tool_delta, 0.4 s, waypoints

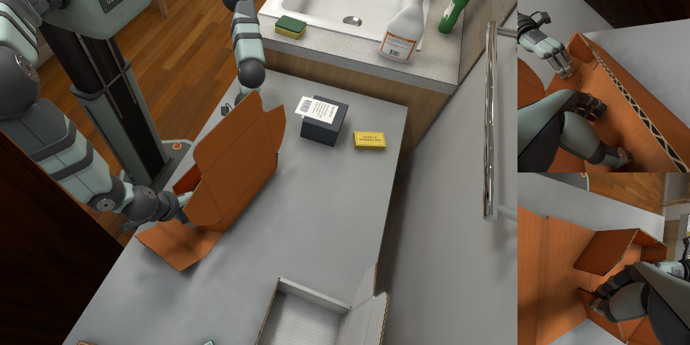R -151 728 319, 45 84 -29, 12 27 96, 0, tips 13 33 104, 17 44 106, 3 43 105, -10 41 100. L -66 758 491, 10 99 -5, 50 -1 87, 66, tips 13 0 105, 18 -79 105, 3 -78 105, -11 -79 102. Base. Camera 773, 0 84 54, 100 0 0

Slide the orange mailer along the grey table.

R491528495500500499500t501527486i498480489m500498499r500500500 L516530502499500500499t500499500i500501500m500501500r500499499 B500500500
